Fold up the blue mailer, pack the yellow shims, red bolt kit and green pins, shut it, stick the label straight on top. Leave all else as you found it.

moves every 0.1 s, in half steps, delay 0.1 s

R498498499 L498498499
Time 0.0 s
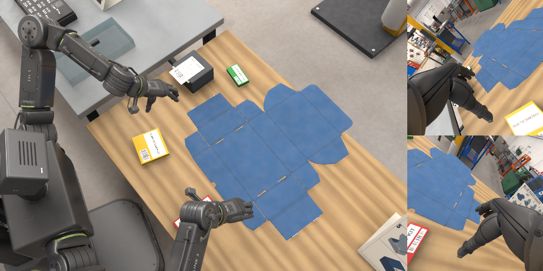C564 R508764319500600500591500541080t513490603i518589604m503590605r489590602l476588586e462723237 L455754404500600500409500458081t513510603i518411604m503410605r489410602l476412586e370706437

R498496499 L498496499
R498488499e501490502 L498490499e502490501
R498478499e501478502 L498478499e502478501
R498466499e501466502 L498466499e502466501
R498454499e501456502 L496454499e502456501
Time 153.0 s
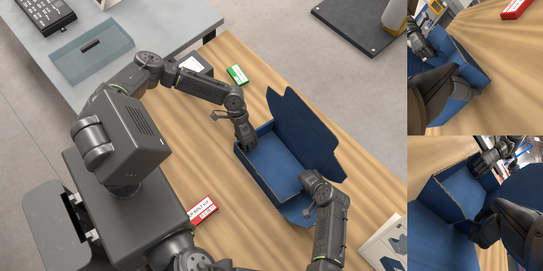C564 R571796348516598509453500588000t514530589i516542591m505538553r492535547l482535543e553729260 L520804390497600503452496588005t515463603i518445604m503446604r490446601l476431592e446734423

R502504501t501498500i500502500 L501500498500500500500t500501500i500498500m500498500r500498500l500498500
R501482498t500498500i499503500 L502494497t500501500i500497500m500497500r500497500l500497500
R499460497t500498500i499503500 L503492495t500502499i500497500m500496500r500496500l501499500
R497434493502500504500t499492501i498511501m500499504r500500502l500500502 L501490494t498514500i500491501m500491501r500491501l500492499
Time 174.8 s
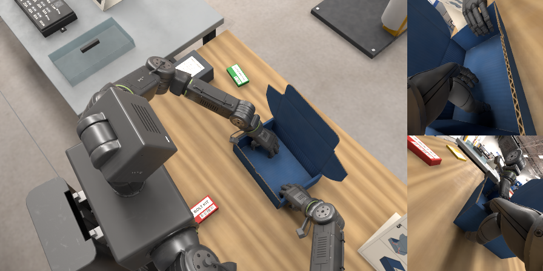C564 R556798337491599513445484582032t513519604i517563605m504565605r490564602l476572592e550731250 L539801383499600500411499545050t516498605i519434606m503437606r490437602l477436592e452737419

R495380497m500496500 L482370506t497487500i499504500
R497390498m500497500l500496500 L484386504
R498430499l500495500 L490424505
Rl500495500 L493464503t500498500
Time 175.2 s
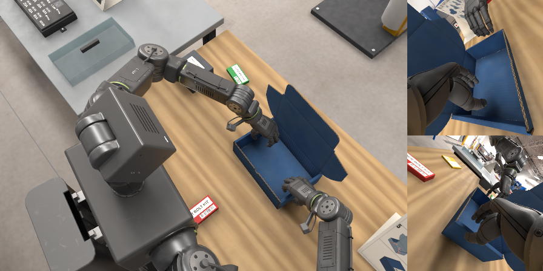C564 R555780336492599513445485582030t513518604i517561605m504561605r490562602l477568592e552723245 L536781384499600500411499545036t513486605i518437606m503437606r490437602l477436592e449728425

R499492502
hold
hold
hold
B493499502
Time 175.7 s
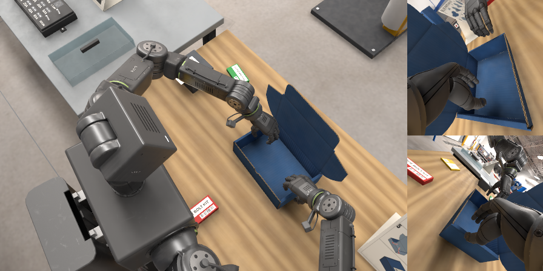C564 R555777336491599513446484582030t513518604i517561605m504561605r490562602l476564592e552721244 L536778385499600500411499545035t513484605i518437606m503437606r490437602l477436592e448726426

B479496506
B464493509
B456492511
B456492511
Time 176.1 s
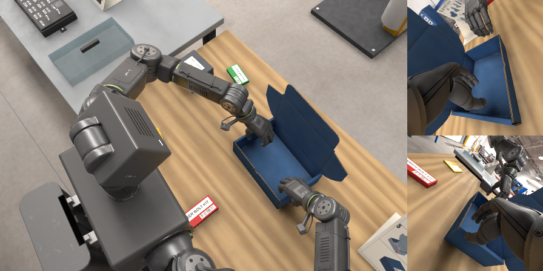C564 R549778333491599512444484582030t513518604i517561605m504561605r490562602l476564592e547721240 L529779381498600499410499543035t513484605i518437606m503437606r490437602l477436592e439726421

B465494509
B481497505
hold
R509506508
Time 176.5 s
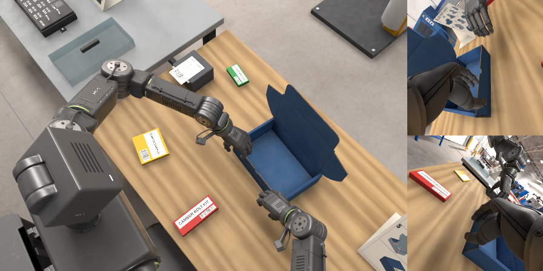C564 R535777324491599513442484580030t513518604i517561605m504561605r490562602l476564592e537721233 L513777371499600500409499541035t513484605i518437606m503437606r490437602l477436592e426727410

hold
hold
hold
hold
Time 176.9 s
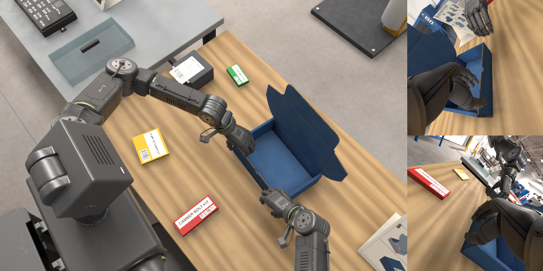C564 R537778326490599512442484580030t513518604i517561605m504561605r490562602l476564592e537721233 L515778373498600500409499541035t513484605i518437606m503437606r490437602l477436592e426726411

hold
hold
hold
hold
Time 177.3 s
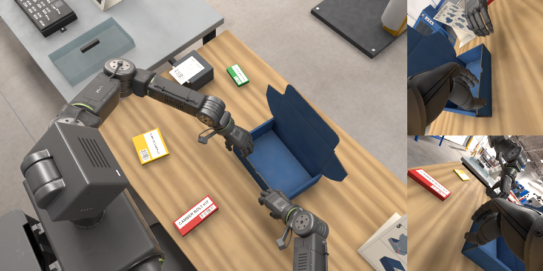C564 R536778325491599513442484580030t513518604i517561605m504561605r490562602l476564592e537721233 L515778373498600500409499541035t513484605i518437606m503437606r490437602l477436592e426727410

hold
hold
R491498499t500498500i500501500m500501500r500501500l500501500 L492498502
R454492501498500499500t500493500i500507500m500507500r500507500l501506500 L455492511t500505500i500494500m500495500r500495500l500494500
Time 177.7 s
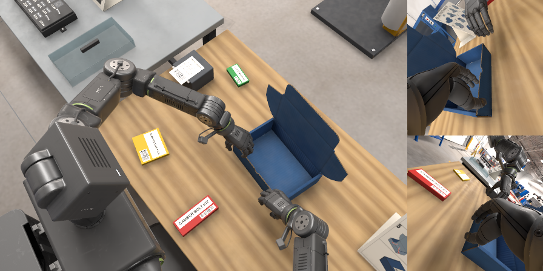C564 R536777325491599513442484580030t513518604i517561605m504561605r490562602l476564592e537721233 L515778373499600500409499541035t513484605i518437606m503437606r490437602l477436592e426726411

R412488502t500487500i500512500m500512500r500512500l500512500 L413486519t500511500i500489500m500489500r500489500l500489500
R379498501496498495500t500484500i500516500m500516500r500515500l501512499 L380484526500504500500t500516500i500484500m500485500r500485500l500485498
R366516499493496493500t500482500i500518500m500518500r500517500l500512497 L366488528500510500500t500518499i500483499m500483499r500485500l500486496
R363530500492494494500l500509496 L364502527500522500500t500518498i500483498m500482499r500482499l500488495
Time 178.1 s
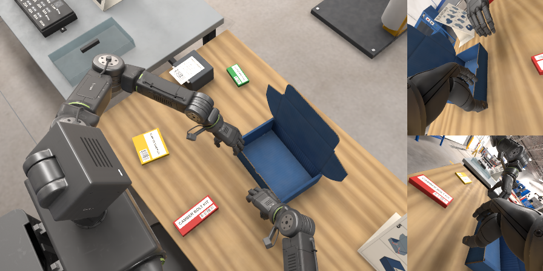C564 R525777325492599511442486580052t513507605i517572605m504572605r490572602l477575592e537721231 L504776375499600500409499541054t513494605i518427606m503427606r490427602l477424591e414723413

R365536501492494494500 L367516527499534502500t500518495i500483495m500482496r500482497l500486492
R365536501492496494500 L370526526499544502500t500517492i500483491m500485494r500482493l500485489
R364536498490496493500r500501500 L370530526499548502500t501517490i500483489m500483490r500482489l499485488
R364534498491496492500 L370532526500548500500t500516488i500486489m500485489l497487487
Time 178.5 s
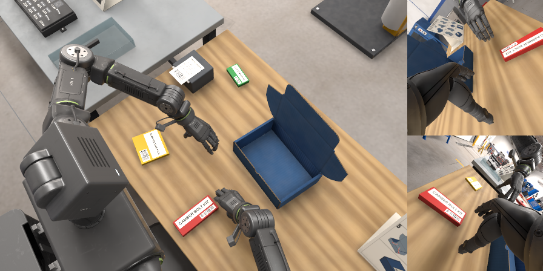C564 R502783325496600505439493579078t513494604i517585605m504585605r490584602l477581589e536726235 L481778380499600500417499556081t513515601i518406602m503406603r490405599l477409583e394714415

R371532498493496493500 L367532527498548499500i500489491r500492494
R409522499 L367532527498548499500m500494495r500494495
R452510499 L370530526500548500500
L370530526500548500500l499497496
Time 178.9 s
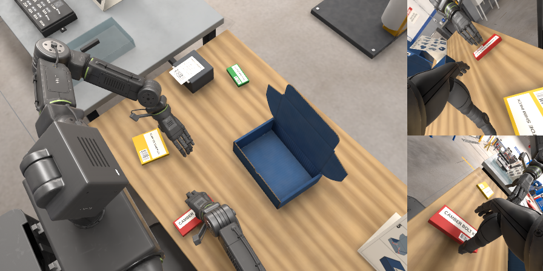C564 R481788325500600500437500578078t513494604i517585605m504585605r490585602l477581589e532736243 L458783385500600500436500577081t513531589i518391590m503391592r490392590l475398573e381706412

L376530523499546502500
R499500497 L412520516499532502500
L454510508
hold
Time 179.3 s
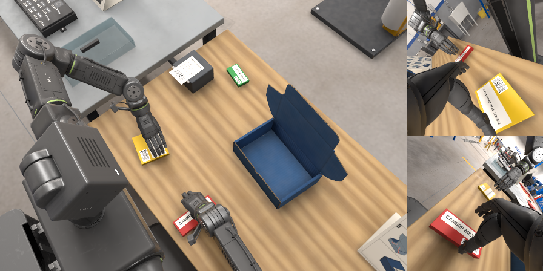C564 R479789325500600500437500578078t513494604i517585605m504585605r490585602l477581589e531737244 L438788389501600500458500591081t513531589i518390590m503390591r490389588l474396572e373699410

hold
R499500497
hold
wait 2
R501500496
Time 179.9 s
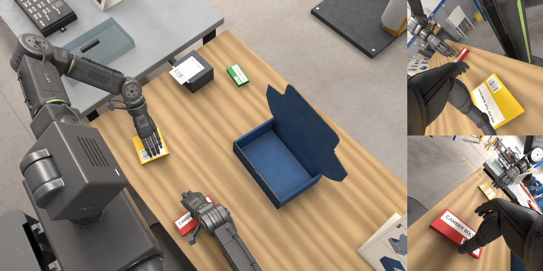C564 R479789325500600500437500578078t513494604i517585605m504585605r490585602l477581589e531738244 L436789390500600500460500592081t513531589i518390590m503390591r490389588l474396571e373698410

Re505494503 L499498497
hold
hold
hold
hold
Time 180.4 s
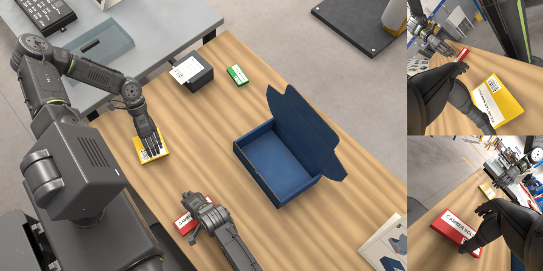C564 R479789325500600500437500578078t513494604i517585605m504585605r490585602l477581589e532737244 L436789390500600500460500592081t513531589i518390590m503390591r490389588l474395571e373698410

R497528498498500499500 L497540498500502500500
R496552499 L494576498
R497562501 L494584498l500499499
R500554500 L496568499
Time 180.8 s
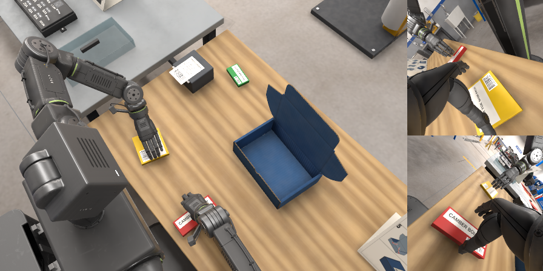C564 R479794325500600500437501578078t513494604i517585605m504585605r490585602l477581589e531738245 L436797390500600499461500592081t513531589i518390590m503390591r490389588l474395571e375702410

R499548497500500500500 L498552499
R498542496 L499542497
R498528496 L498528496
R499514497
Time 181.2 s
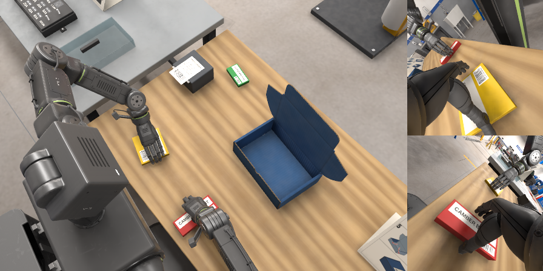C564 R479803325500600499437501578078t513494604i517585605m504585605r490585602l477581589e528741245 L436806390500600499461500592081t513531589i518390590m503390591r490389588l474395570e378709411

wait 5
R500498500
hold
hold
hold
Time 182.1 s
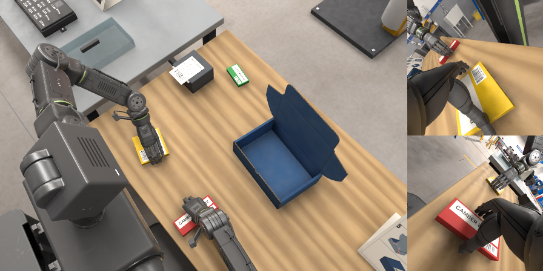C564 R479803326500600499437501578078t513494604i517585605m504585605r490585602l477581589e528742245 L436807390500600500461500592081t513531589i518390590m503390591r490389588l474395570e379710411

Rt500503500i500497500m500497500r500497500l500497501 Lt500498502i500503502m500503502r500503502l501502503
Rt500506500i500494500m500495500r500495500l500495502 Lt500496504i500505504m500505504r500505504l502504505
Rm500495500l500495502 Lt500496504
Rt500505500i500495500m500495500r500495500l499495501 Lt500497503i500504503m500504504r500504504l501504505
Rt500505500i500495500m500495500r500495500l499496500 Lt500501500i500504504m500505504r500504504l501505505
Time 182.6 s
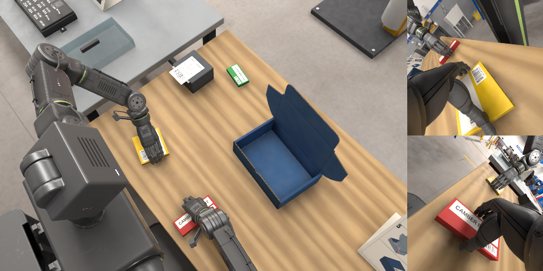C564 R479803326500600499437501578068t513499605i517580605m504581605r490581602l478575592e528742245 L436807390500600500461500592081t513529592i518394593m503394594r490393591l475398574e379710411

Rt500505500i500495500m500495500r500495500l499497500 Lt500502497i500504503r500504504
Rt500505500i500495500m500495500r500495500l500500499 Li500504503m500505503r500506504l501504504
Rt500505500i501495500m500495500r500495500l500502498 Lm500505504r500506504l500504504
Rt500505500i501495500m500495500r500495500l500507498 Li500501500m500505503r500507504l500504504
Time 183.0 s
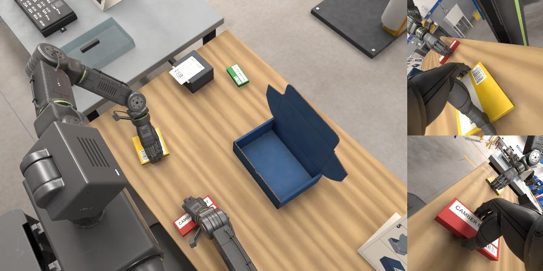C564 R479803326500600499437501578057t513505604i517574605m504575605r490575602l477569593e528742245 L436807390500600500461500592081t513530590i518398596m503399598r490398595l476403579e379710411

Rt499500500i500495500m500495500r500495500 Lm500505503r500506503l500504503
Rt500501500i500499500m499500500r500494500 Li500499499m500507503r500506503l500505503
Rt500510500i500496500m500498500r500499500l499503499 Li500498499r499500500l500507505
Rt501521498i500492499m500497499r500499500l499501500 Li500498499m500507503l500506504
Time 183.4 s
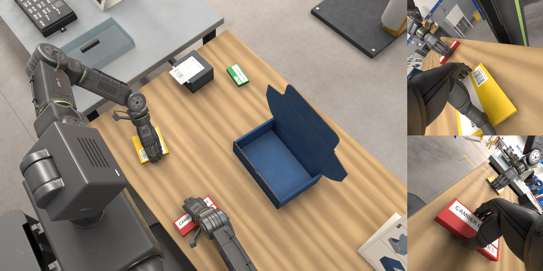C564 R479803326500600499437501578054t513504604i518571605m503571605r490570602l478574592e528742245 L436807390500600499461501592081t513530589i518399596m503401601r490405599l477410584e379710411

Rt501527496i500489499m500494499r500498500 Lm500507503
Rt501525497 Lr500499500l500503502
Rt501525496i499487499m500492499 Lm500508503l500504502
Lm500508503
Lt500501500l500503501
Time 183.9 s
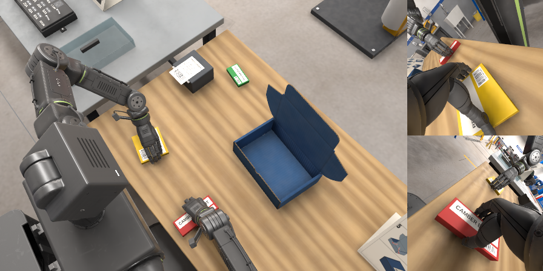C564 R479803325500600499437501578051t513507605i518571605m503571605r490571602l477574592e528742245 L436806389500600499461501592081t513530589i518397595m503402602r489403599l477417588e379710411

Lm500509503l500504502
Ll500503501
Ll500505502
Lm500506502l500509501
Lt500495503i500503501m500506501r500503501l500487493
Lt500489507i500507503m500509501r500504501
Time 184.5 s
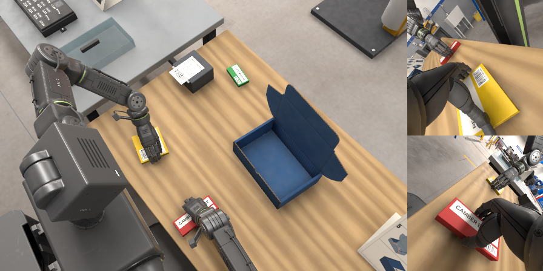C564 R479803325500600499437501577050t513508605i517571605m503571605r490571602l477574592e528742245 L436806389501600499461501592081t513531589i518397595m503403603r489403599l477425591e379710411

Lt500484510i500509505m500511502r500505502
Lt500489507i500506503m500509502r500503501
Lt500494503i500499500m500506502r501502501
Lt498501497r501505502
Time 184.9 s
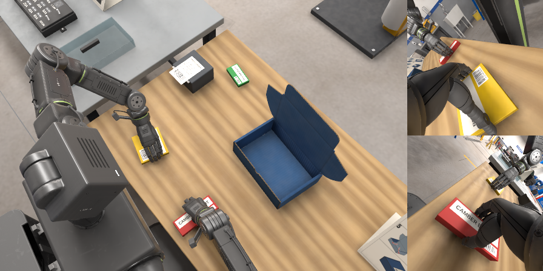C564 R479803326500600499437501577050t513508605i517571605m503571605r490571602l477574592e528742245 L436806390500600500461500592081t514525596i518402598m503403602r489404599l477410584e379709411

L501504496498500499500t496502497i500503501m501510502r501506502
Li500504502r501507502
Lt498492505i500505503m501511504r501504501l500503502
Lr500502501
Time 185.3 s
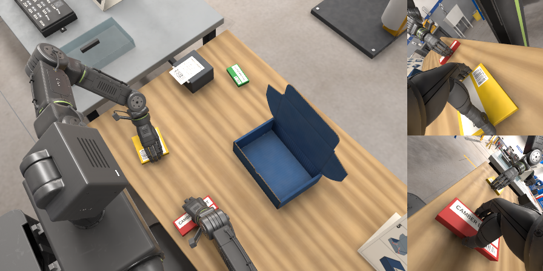C564 R479803326500600499437501578050t513508604i517571605m503571605r490571602l477574592e528742245 L436806390500600500461501592081t513528592i517403598m503404602r489405600l477410584e379709411

Lt499494504i500502501m500509503
Lt498500499i500502500
Li500503502r501505502
R501490498 L498496496t497499500i500504502r501506502
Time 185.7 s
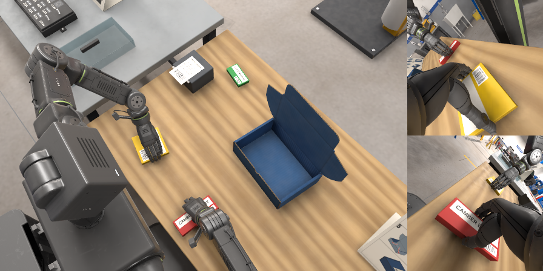C564 R479803326500600499437501577050t513508605i517571605m503571605r490571602l477574592e528742245 L436806390500600500461500592081t514525595i518402598m503403603r489403599l477412586e379709411

R501474498 L498480499
R505444496 L509452501
R516412491 L529420500t501493504r499500500
R537394481t499524496i501486499 L553404497500498500500t502492505i500502501m500503501r500499500l500501501
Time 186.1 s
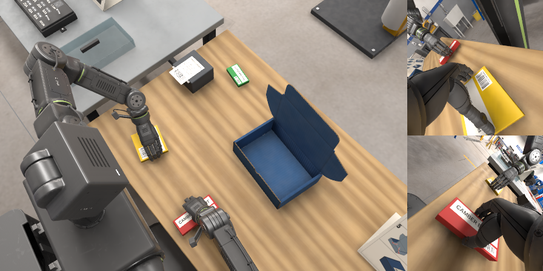C564 R479800326500600499437501578050t513508605i517571605m503571605r490571602l477574592e529741245 L436803390500600500461500592081t511525594i517406600m503412605r490409601l477412586e378707411

R560400475502504501500 L572408493500494500500t502492504i500503501m500503500
R552432479 L559438491t501502499i500499500m500503500r500502501
R532466488 L533468493t500501500i500500501m500504500r500504501l500502501
Lt500500501m500505500r500504501l500503502
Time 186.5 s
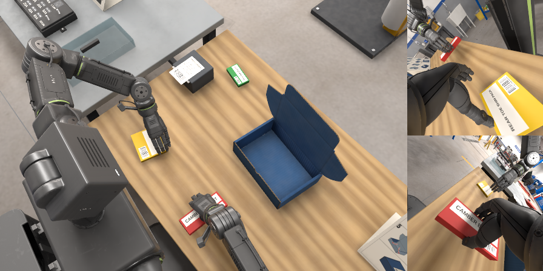C564 R487784323500600500438500579050t512508604i518571605m503571605r490571602l477574592e534731239 L446788389500600500459500591081t513517599i517408601m503416605r490408601l477413586e378704411

L501496498t500498502i500502502r500504501
Lt500499501i500504503m500504500r500506500l499500500
Li500505503m500505500l500502501
Li500506503m500505500r500504500l500503501
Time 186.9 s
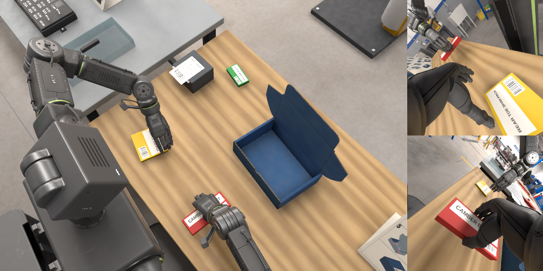C564 R488783322500600500438500579050t512508604i518571605m503571605r490571602l477574592e535730238 L447787389500600500459500591081t513518599i517407603m503421605r490414602l477416588e378704411

Lt500501499i500506502m500505500r500505500l500499500
Lt500507495m500505500r500505500l500501501
Rt501524496 Lt500507495i500503500m500505500r500505500l500496498
Lt500506495i500501499m500505499r500505500l500499500
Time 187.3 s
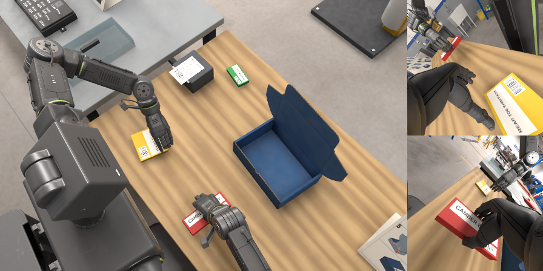C564 R488783322500600500438500579050t512508604i518571605m503571605r490571602l477574592e535730238 L448787389500600500459500591081t513520598i517416606m503427606r490421602l476416588e378704412

Li500500499m500505500r500505500l500503502
Lt500502499m500505500r500505500
Lt500502498i501497498m500505500r500505500
Lt500502498i501497498m500505500r500505500l500505502
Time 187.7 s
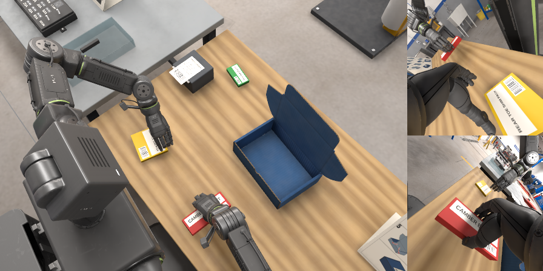C564 R488783322500600500438500579050t513508604i518571605m503571605r490571602l477574592e535730238 L448787389500600500459500591081t513527593i517421607m503433605r490426602l477419590e378704411

Lt500502498i500492498m500505500r500505500l500505501
Lt500502499i500492498m500505500r500505500l500505501
Lt500502499m500505500r500505500l500505500
Lt500502498m500505500r500505500l499502499
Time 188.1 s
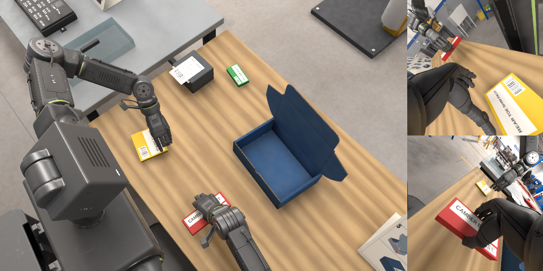C564 R488783322500600500438500579050t513508604i518571605m503571605r490571602l477574592e535730238 L448787389500600500459500591081t513529591i517416606m503439605r490432602l478427592e378704411

Lm500505500r500505500
Lm500505500r500505500
Lm500505500r500505500l500502499
Lm500505500r500505500l500505500
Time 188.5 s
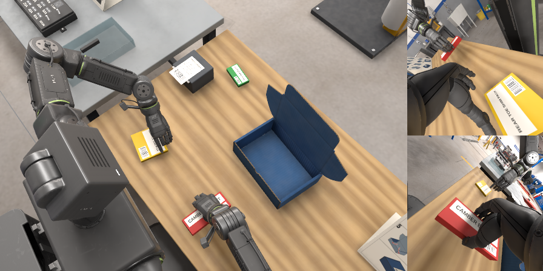C564 R488783322500600500438500579050t513508604i518571605m503571605r490571602l477574592e535730238 L448787389500600500459500591081t513531590i518413605m504445605r490438602l477430592e378704411

Lm500505500r500505500l500506500
Lm500505500r500505500l500506500
Lm500505500r500505500l500506500
Rt502524496i499486498 Lm500505500r500505500l500506500
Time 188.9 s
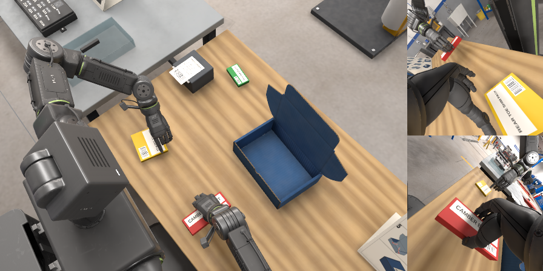C564 R488783322500600500438500579050t513508604i518571605m503571605r490571602l477574592e535730238 L448787389500600500459500591081t513531589i518413605m504451605r490445602l477436591e378704411

Lm500505500r500505500l500505500
Lt500496503i500504501m500501499r500491500l500497500
Lt500499501i500501500m500502499r499497500l500501500
Lt500496504i500504500m500502500r500505500l500505500
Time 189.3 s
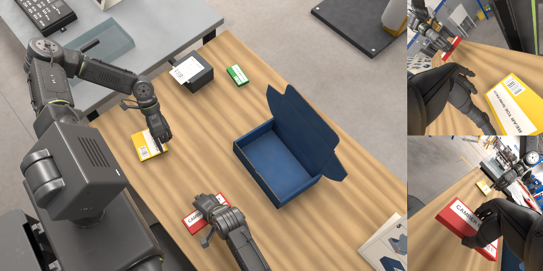C564 R488783322500600500438500579050t514507605i518571605m503571605r490571603l477574592e535730238 L448787389500600500459500591081t513530590i518414605m504457605r490448602l477441592e378704411

Li500504500r500505500l500505500
Li500505500r500506500l500505500
Lt500499501i500504500r500506500l500505500
Li500504500
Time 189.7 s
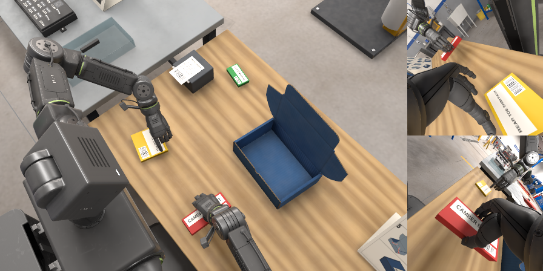C564 R488783322500600500438500579050t514507605i518571605m503571605r490571603l477574592e535730238 L448787389500600500459500591076t513527593i517419606m504458605r490450602l477445592e378704411

Lt500503498i500504500r500506500l500505500
Lt500504496i500504500l500505500
Rt499524496m500493499r501497499 Lt500504496i500504500l500505500
Li500504500l500505500
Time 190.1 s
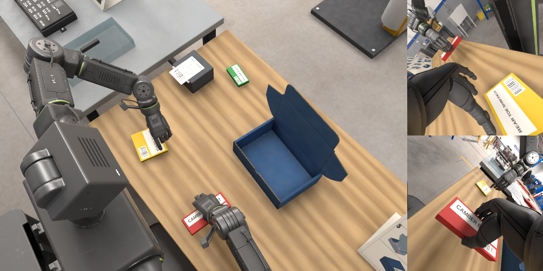C564 R488783322500600500438500579050t514507605i518571605m503571605r490571603l477574592e535730238 L448787389500600500459500591075t513529592i517424606m504459605r489457603l477451592e378704411

Li500504500
Li500504500
Li500504500
Li500505500
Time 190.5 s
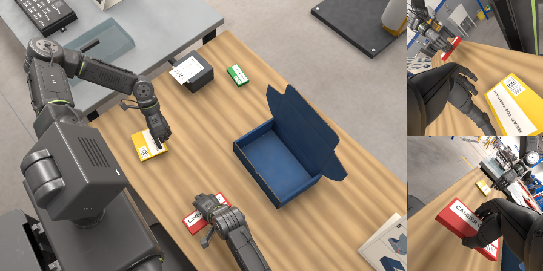C564 R488783322500600500438500579050t513507605i518571605m503571605r490571602l477574592e535730238 L448787389500600500459500591075t513531589i517429605m504459605r489457603l477456592e378704411

Li500505500
Li500505500
Li500505500
Li500505500
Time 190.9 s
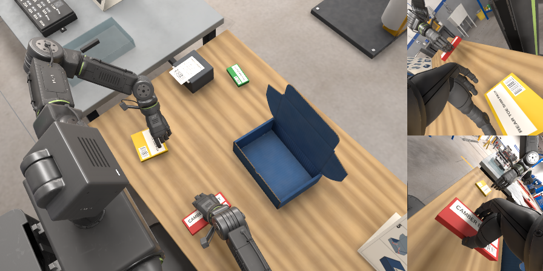C564 R488783322500600500438500579050t513507605i518571605m503571605r490571602l477574592e535730238 L448787389500600500459500591072t513531589i517435606m504459605r489457603l477456592e378704411

Li500506500
Li500506500
Li500506500
Li500506500
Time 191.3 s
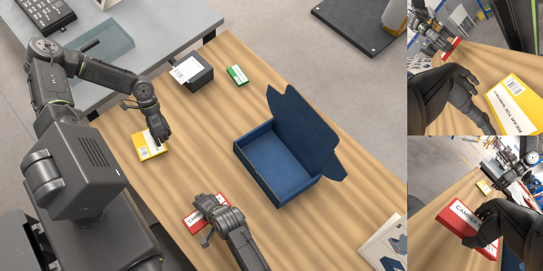C564 R488783322500600500438500579050t513507605i518571605m503571605r490571602l477574592e535730238 L448787389500600500459500591068t513531589i517442606m504459605r489457603l477456592e378704411

L497500498500496500500t500485512i500477501m499481503r499480503l497482503
L494500498500482500500t501480514i500469500m500456501r499457501l499457495
L490502501500466500500t501486509i500466495m500449496r498450496l499456491
L488504499500456500500t500502498i500474490m501462492r501463492l502466485
